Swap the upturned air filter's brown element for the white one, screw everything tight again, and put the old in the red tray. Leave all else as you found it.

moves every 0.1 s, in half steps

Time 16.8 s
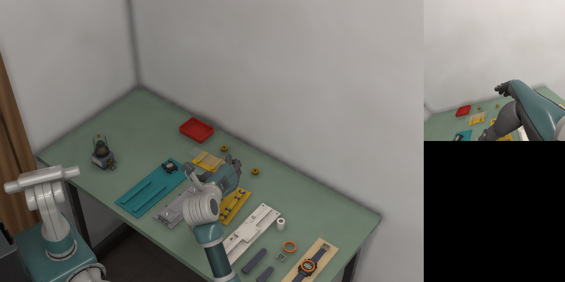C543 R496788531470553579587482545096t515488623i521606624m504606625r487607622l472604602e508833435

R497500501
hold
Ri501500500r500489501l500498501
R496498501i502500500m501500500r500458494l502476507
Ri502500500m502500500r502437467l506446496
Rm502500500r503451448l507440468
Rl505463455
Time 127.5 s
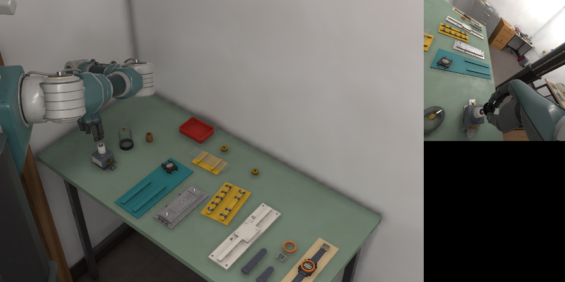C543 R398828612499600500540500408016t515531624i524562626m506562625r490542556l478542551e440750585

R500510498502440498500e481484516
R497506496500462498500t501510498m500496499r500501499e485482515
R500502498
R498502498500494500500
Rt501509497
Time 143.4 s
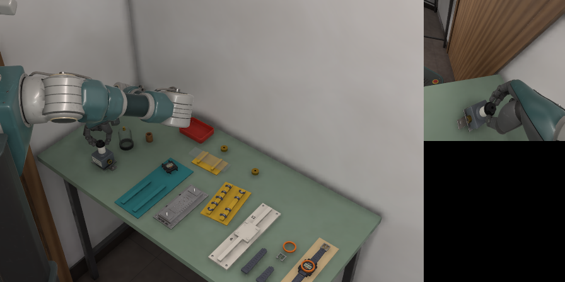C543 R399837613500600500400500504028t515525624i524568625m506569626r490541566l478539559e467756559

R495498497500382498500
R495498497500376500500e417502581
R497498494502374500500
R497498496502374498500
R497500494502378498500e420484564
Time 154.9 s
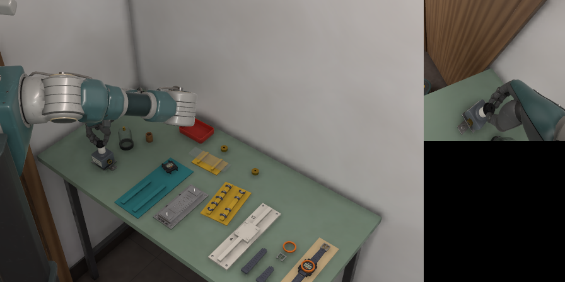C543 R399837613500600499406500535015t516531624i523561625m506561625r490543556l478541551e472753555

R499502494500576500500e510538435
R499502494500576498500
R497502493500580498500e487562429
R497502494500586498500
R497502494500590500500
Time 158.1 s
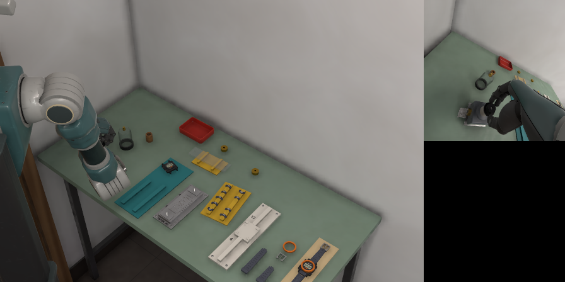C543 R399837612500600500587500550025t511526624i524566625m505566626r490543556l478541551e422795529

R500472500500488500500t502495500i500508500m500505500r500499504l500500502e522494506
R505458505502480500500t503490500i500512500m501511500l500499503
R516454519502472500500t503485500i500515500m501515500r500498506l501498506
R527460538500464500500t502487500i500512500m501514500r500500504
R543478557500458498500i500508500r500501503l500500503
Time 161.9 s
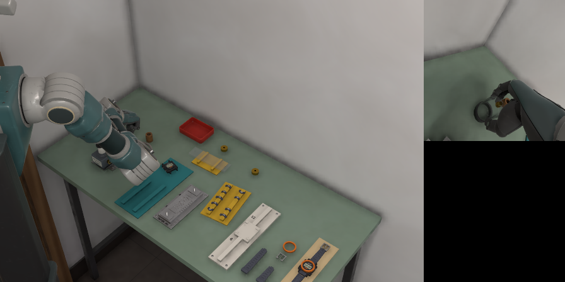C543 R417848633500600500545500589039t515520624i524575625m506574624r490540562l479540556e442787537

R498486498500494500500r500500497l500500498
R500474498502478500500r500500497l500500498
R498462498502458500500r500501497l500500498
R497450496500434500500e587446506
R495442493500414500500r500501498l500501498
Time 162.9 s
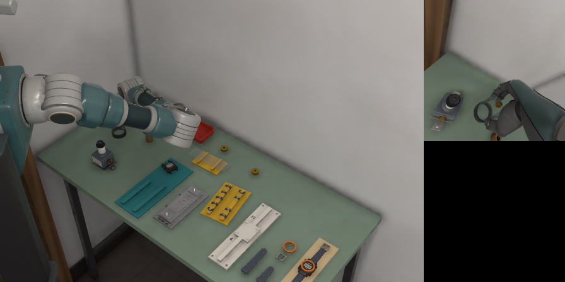C543 R413828628501600500432501573039t515520624i524575625m505573625r490542556l478542551e472760545

R472458471500406502500
R472458469500402502500
R467456467500394502500
R467454465500390500500
R465454464500388500500
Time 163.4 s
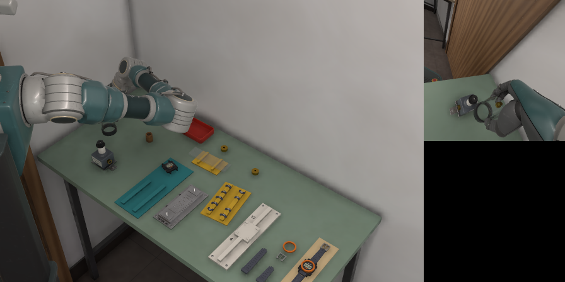C543 R406818621500600501400500494039t515520624i524575625m505573625r490542556l478542551e470755555

R467454464498386500500e454492570
R467456464498386500500e449488573
R469462467500388498500e447480575
R474480472500388498500e440484570
R482500479500388498500e435492563
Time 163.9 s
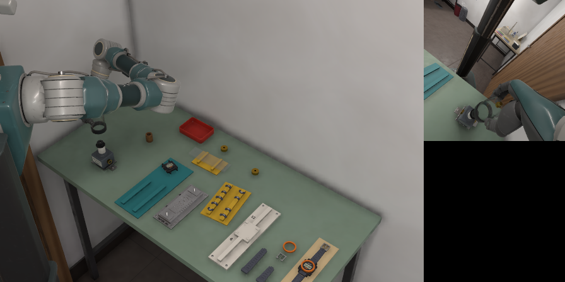C543 R399810613499600501448500415039t515520624i524575625m505573625r490542556l478542551e458752571

R487526486500388498500e432490560
R490542492500392498500e438472560
R495546495500402498500e445466555
R500540498500420498500e455470543
R500530498500444498500e468484524
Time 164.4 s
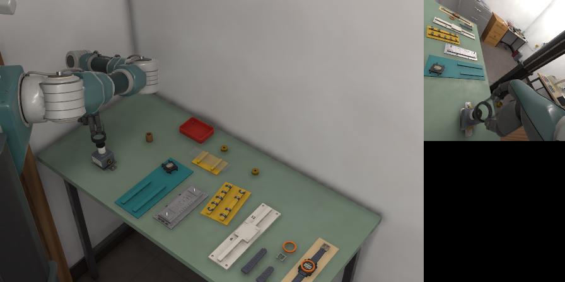C543 R398820612500600500527500404039t515520624i524575625m505573625r490542556l478542551e445747584

R500516498500466500500
R497506496500484500500
hold
hold
hold
R498506498502498498500t502530491i498482496m501487496r500501499
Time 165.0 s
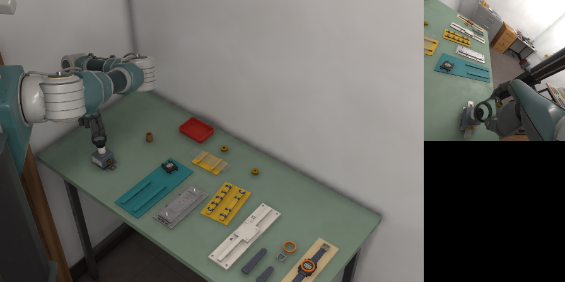C543 R398821612500600499537500407039t515520624i524575625m505573625r490542556l478542551e442746586

R498514498502490498500
R496530499502470498500
R497540496502448498500
R497546496502440498500t503523494i498486497m500490497
R497542496500446498500t503524494i498485497e476498511
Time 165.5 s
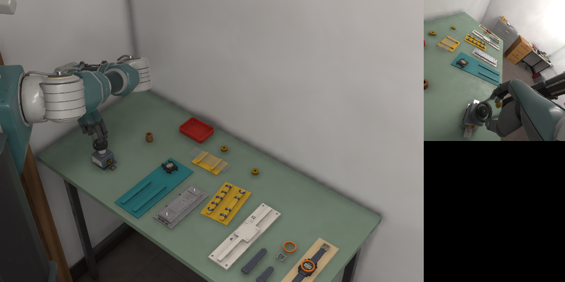C543 R398828612501600501559500419039t513520624i524574625m507573625r490543556l478542551e438748587

R499532496500466500500t503522495i498486498m500490498e480490514
R500522498t503525494i498485497m500489497e486492511
R500514498502496500500t503523494i498486497m500490497
R498510498t503522495i498487497m500491497
R497504496500500500500
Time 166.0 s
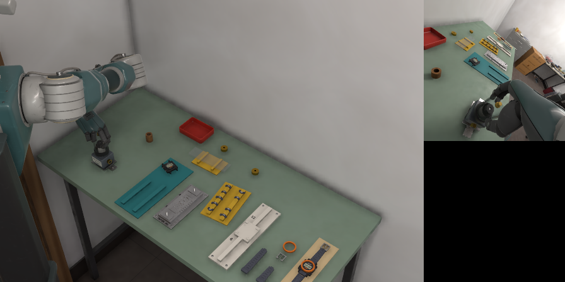C543 R398835612502600501574499433039t514520624i524575625m507573625r490543556l478542551e434747589

hold
Rt504525494i498485497m500489497
hold
hold
R498500498502524500500
R498502498502550500500
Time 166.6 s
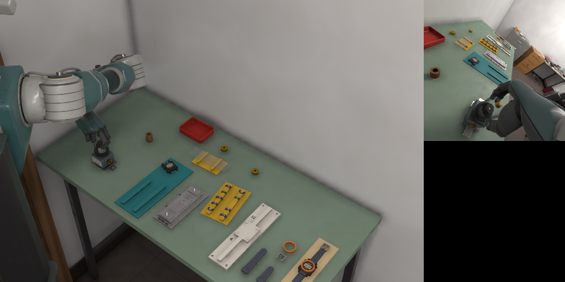C543 R398835612501600501574499432039t514520624i524575625m507573625r490543556l478542551e435748588

R496502501500584500500
R496502501500606500500t505526493i497484496
R498502502500620500500t505529492i497482496m499487497e534516477
R498500502500622502500t504531491m499486496
R498500502500622502500m499487496
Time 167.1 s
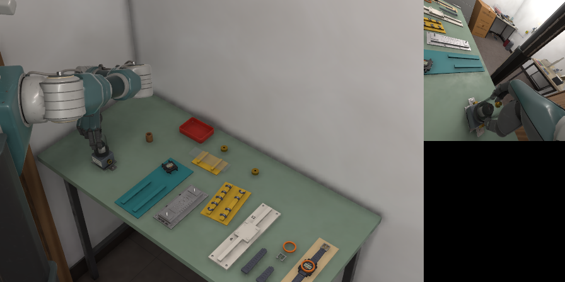C543 R398835613503600500491500400039t515520624i524575625m506573625r490543556l478542551e441752583

R500502502500622502500e572510452
R500502502500622500500
R502500502500622500500
R502502500500622500500
R502502500500620502500e580490426
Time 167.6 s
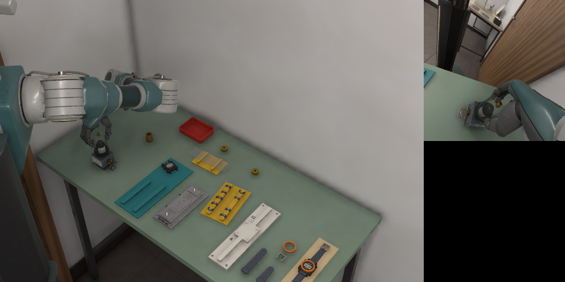C543 R399836614502600498409500458039t515520624i524575625m506572625r490543556l478542551e460754569

R502500500500610502500
R502500498500596502500
R502502498500586500500
R501502496500580500500
R499502496500574500500e521508457
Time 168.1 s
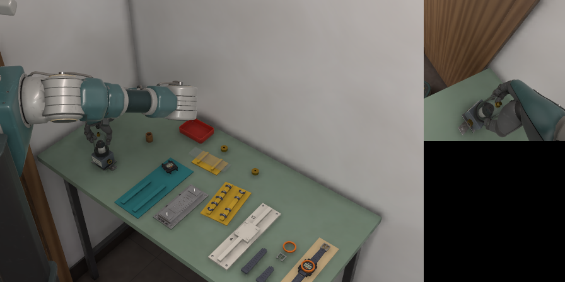C543 R399836613499600497408500539039t515520624i524575625m506572625r490543556l478542551e473749557

R497502494500570500500e509540441
R497502494500572500500e498566425
R499502494500578500500
R499502494500584500500
R499502496500598500500
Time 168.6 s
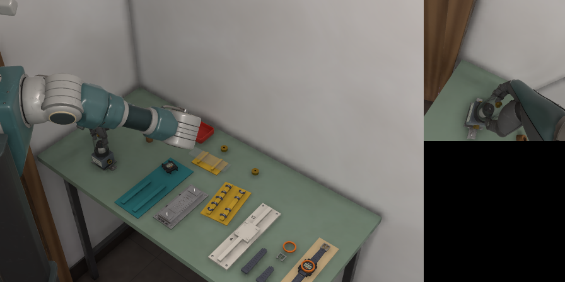C543 R399836613498600498449500586039t514520624i524574625m506572625r490543556l478542551e472763541

R499502494500612500500
R499502494500622498500
R497502494500624498500
R497502494500624498500
R497502494498624498500e360570502
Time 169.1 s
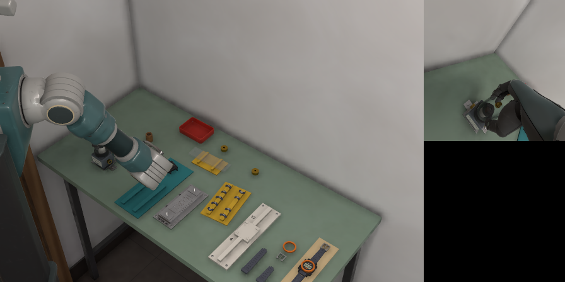C543 R399836612497600502545500589039t513519624i524574625m506572625r490543556l478542551e448786529

R495502495498624498500
R495504495498622498500e365534538
R495502495498606498500
R495502497496580499500t505527492i498485496m501490497e420506537
R495502497496548501500t502512498i499494499m500496499
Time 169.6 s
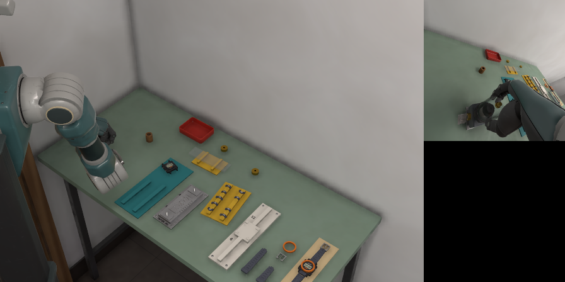C543 R399836612499600503597500523039t513519624i524574625m506572625r490543556l478542551e419794536

Rt500499500i500501500m499500500
Rm500501500
Rt501499500i500502500m500502500
Rt501499500i500502500m500502500
Rt501497500i500504500m500504500
R497500496m500503500
Rt501497500r500499502l500499501
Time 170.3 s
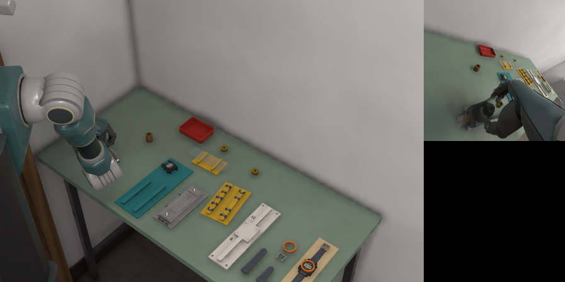C543 R398836612500600502600500509049t513515624i524579625m506577625r490543556l478542551e416794537

R498498498498482498500t501496500i500503500m500504500r500498506l501497503
R500494500498458498500t501498500i500502500m501503500r500499504l500499504
R502494502498424498500t501499500l500499503
R502498500500398498500r500499505l500501504e616478476
R500500500500384498500m500501500r500499505l501499504
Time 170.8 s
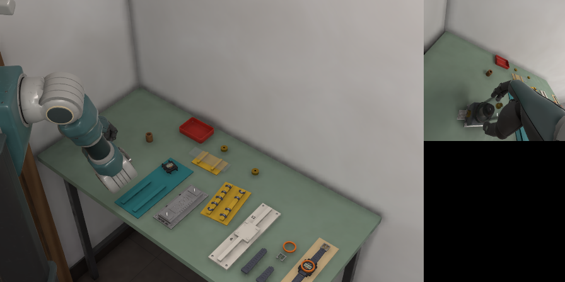C543 R399835612500600500585500552054t515512624i524581625m506581625r490541561l478540556e430793534

R500500500500380500500r500499505l501499504
R498498500500378502500r500500502e637432493
R496498501502378502500
R496498501502378502500
R496496501500378502500
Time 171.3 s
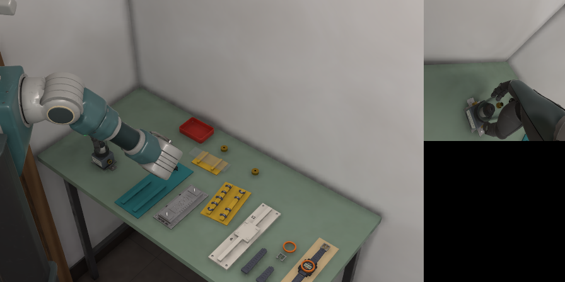C543 R399836612501600500498500600055t515512624i524581625m506582625r490540566l479539559e461776534

R498496500500390502500
R498496502500404502500
R496498501500414502500
R496496503500422502500e521424569
R498496502500430502500
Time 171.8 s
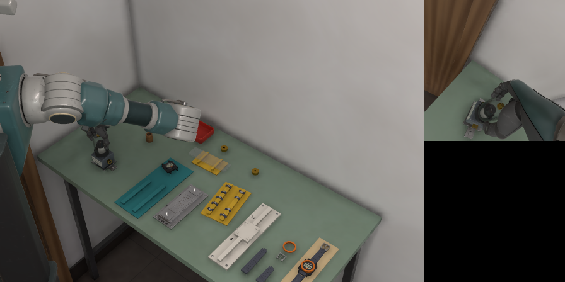C543 R399836612501600499424501565055t515512624i524581625m506582625r490540566l479539560e474756548

R501496504502434502500
R498498500500432500500
R496498501500424500500
R494496499500416502500
R494496499500406502500
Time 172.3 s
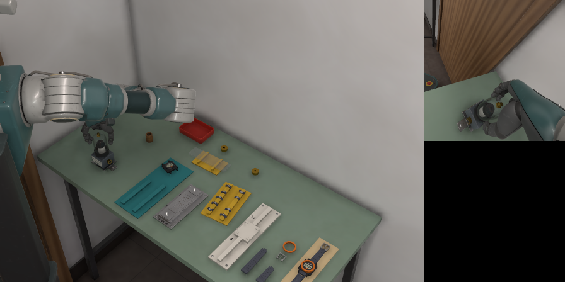C543 R399836613500600500400500509055t515512624i524581625m506582625r490540566l479539560e470752558

R493496497502392500500
R493498497502382500500e429508574
R495498497500378500500
R497498496500378498500
R497498494502378498500
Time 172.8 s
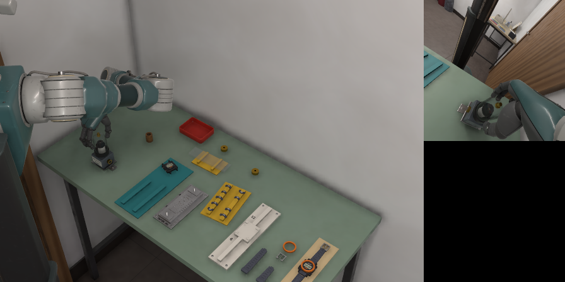C543 R398835613499600500437499422055t515512624i524581625m506582625r490540566l479539560e453754575

R499500494502378498500e422484559
R499500494502378498500
R501500496502378498500e439476544
R499500496502378498500
R502498498502390498500
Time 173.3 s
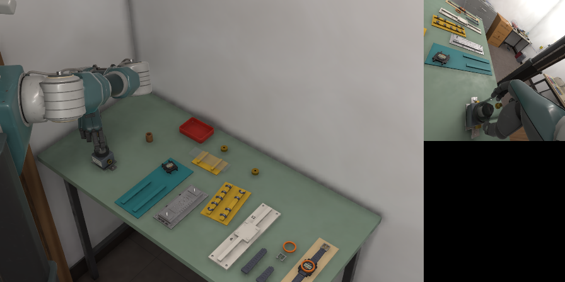C543 R398835612499600500536500407055t515512624i524581625m506582625r490540566l479539560e438750586

R499500496502414498500
R501500496502444498500
hold
hold
R498500498500500500500
hold
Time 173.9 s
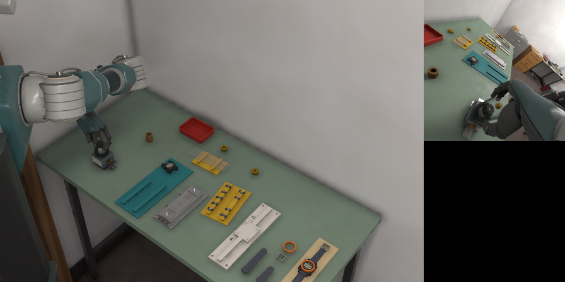C543 R399835612500600500572500431055t515512624i524581625m506582625r490540566l479539560e435748588

hold
R498498498t500503500i500497500m500497500
Rt500509500i500492500m500492500
Rt500512500i500488500m500488500
Rt500505500i500498500m500498500
Rt501515497i499495498m500496498r500500498l500501498
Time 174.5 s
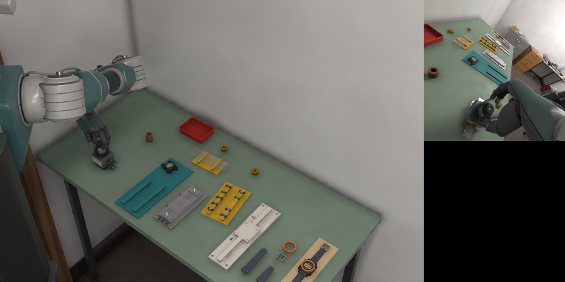C543 R398835612500600500572500431042t515517625i524575626m506574626r490540566l479539560e435748588

Rt503528493i498488497m500490496r500500497l501500497
R499500496500504500500t504534489i498483496m499486495r500500497l501500497
R499498496500522500500t504532490r500500497l501501497
R500498498500548500500t504534489i498480496m500484495r500500497l501500498
R500500498500582500500r500500497l500500498e511510492
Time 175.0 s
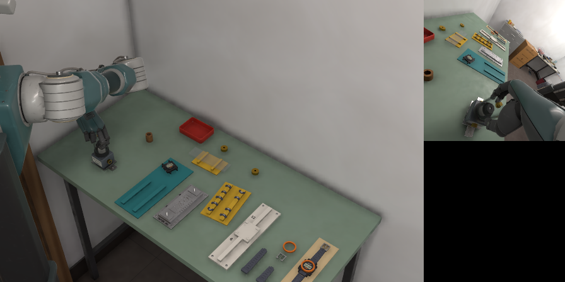C543 R398835612500600500561500421039t514520624i524575625m506573624r490540561l479540555e436749587

R498500498500606500500r500500497l500500498
R498500500500618500500t505535488l500500498
R500500500498622500500r500501498l500501498
R500500500498622500500e563512458
R500500498500622500500
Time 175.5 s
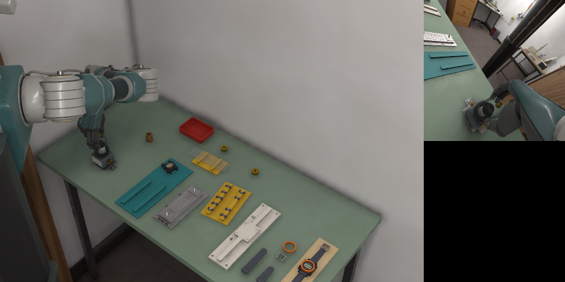C543 R398836613500600500469500405039t514520624i524575625m506573625r490541558l479540552e446753580

R500500498500622500500r500501498l500501499
R500500498500624502500e584502429
R500500498500622502500
R500500498500620502500r499502499
R499500496500608502500
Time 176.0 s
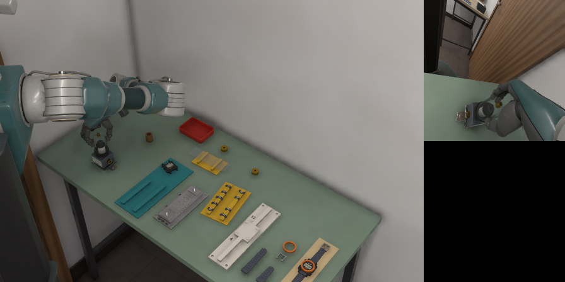C543 R399836613500600500405500469039t514520624i524575625m506573625r490542556l478541551e465752564

R499500496500594500500e548480454
R499500496500584500500
R497500496500578500500
R497500494500572502500e516516456
R495500495500568502500e507544440
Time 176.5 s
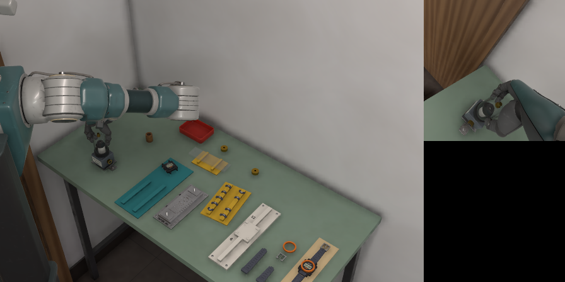C543 R399836613501600499410501544039t514520624i524575625m506573625r490543556l478541551e474750554

R495500495500572502500e494570424
R495500495500580500500
R495500497500588500500
R495500497502600500500t507535488
R497500496502612500500
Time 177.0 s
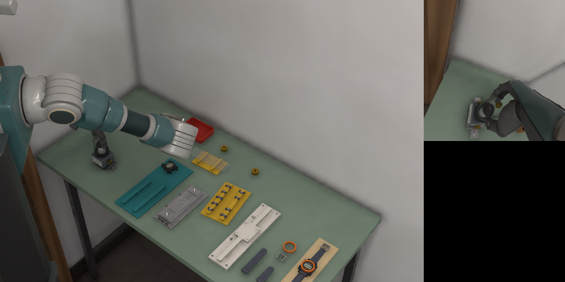C543 R399836613500600499457501590039t513520624i524574625m506573625r490543556l478541551e469768537

R497500496500622500500
R496500499500624498500
R496500499500624498500e366584491
R496500499500622498500
R496500499498622500500
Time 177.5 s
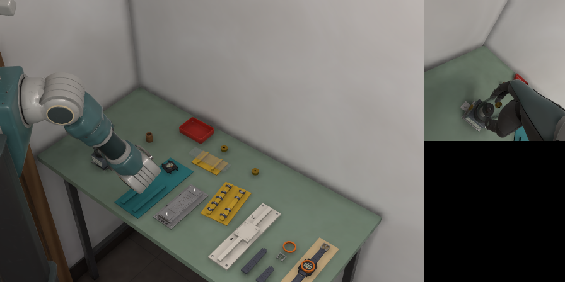C543 R399836612499600500563500577039t514520624i524574625m506573625r490543556l478541551e440790531

R496502499498622500500e369530537
R496502499498604498500t508536488
R496500499498580498500t507531491i498484496m499487496e424504539
R496500499498546498500t503513498i499493499m500495499
R498500500498520500500t499500500i500501500m501500500
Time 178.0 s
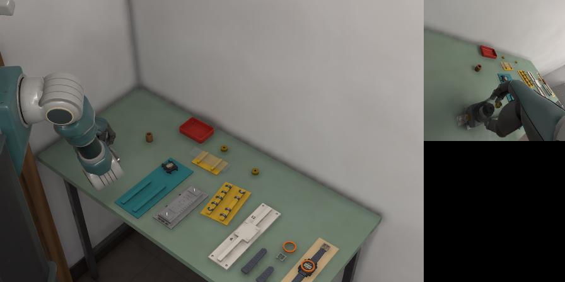C543 R398836612500600501599500511040t515519624i524575625m506573625r490543556l478541551e416794538

Rt499499500m501501500
R498500498t500499500i500502500m500502500
Rt500499500i500502500m500503500
Rt500497500i500504500m500504500
Rt501497499i500502500
R497500496500498498500t501496500r500499501l500499501
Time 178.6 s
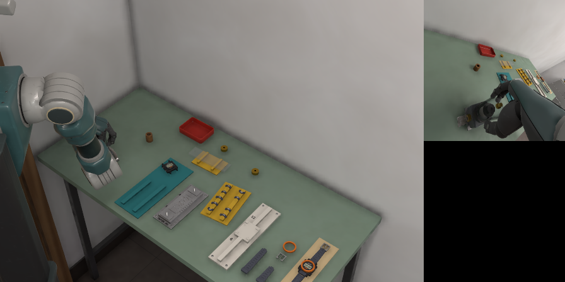C543 R399836612500600500600500509049t514514624i524579626m506578625r490543556l478541551e416794539

R498500498500482498500t501496500i500502500m500503500r500499502l501498503
R500500498500458500500t501498500r500498506l501498505
R502498500502426500500r500499504
R502498498502398500500t500501500m500501500e616480468
R502498498502384500500r500498503l500500502
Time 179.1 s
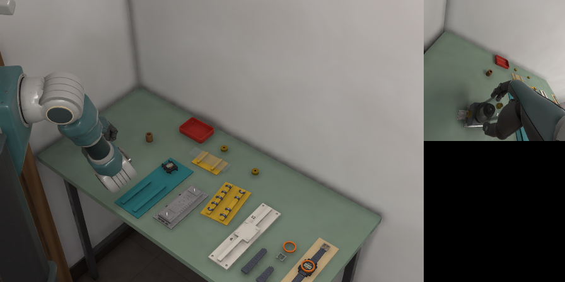C543 R399836612501600500590499543054t515511624i524581626m506581625r490541561l479539556e429793534

R500500500500380500500r500498503
R498500502500378500500r500499503l500500502e637434495
R496498501500378500500
R498498500500378502500r500501501l501500502
R496498501500380502500r500501501e603396540
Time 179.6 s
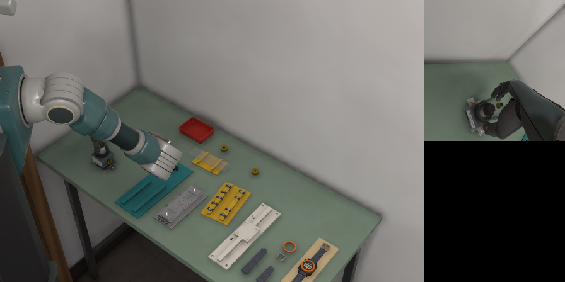C543 R399836612501600499498501600054t515512624i524581626m506581625r490539565l478539559e461776534

R498496500500390502500r500501501
R498496502500402502500
R496496501501412504500
R498496502500422502500
R498496502500430502500e507440562
